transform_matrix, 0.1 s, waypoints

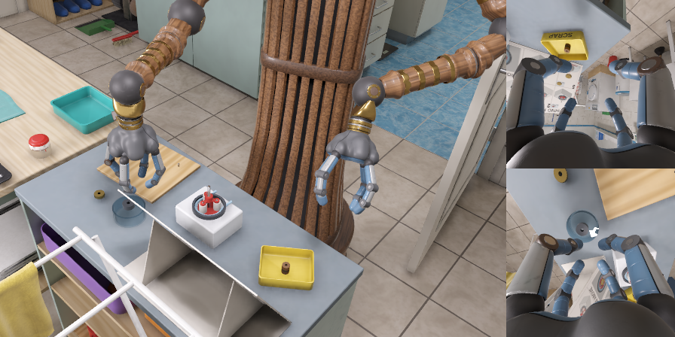R 679 -310 145, 3 0 -100, -8 100 0, 47, tips 0 -33 179, 33 0 179, 0 33 179, -33 0 179. L 621 223 189, 65 -3 -76, -59 62 -52, 99, tips 0 59 179, 60 0 179, 0 -60 179, -59 0 178. Camera 1584 241 1069, -74 -19 -64, -29 95 5
right matrix: -0.997 -0.077 0.029 0.679 -0.077 0.997 -0.001 -0.310 -0.029 -0.004 -1.000 0.145; gripper: 0.047; thumb: 0.000 -0.033 0.179; index: 0.033 0.000 0.179; middle: 0.000 0.033 0.179; ring: -0.033 0.000 0.179
left matrix: -0.489 -0.586 0.646 0.621 -0.781 0.624 -0.025 0.223 -0.388 -0.517 -0.763 0.189; gripper: 0.099; thumb: 0.000 0.059 0.179; index: 0.060 0.000 0.179; middle: 0.000 -0.060 0.179; ring: -0.059 0.000 0.178

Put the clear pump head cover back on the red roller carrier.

right matrix: -0.998 -0.068 0.010 0.685 -0.068 0.998 -0.001 -0.344 -0.010 -0.001 -1.000 0.110; gripper: 0.046
left matrix: -0.489 -0.586 0.646 0.621 -0.781 0.624 -0.026 0.222 -0.388 -0.517 -0.763 0.190
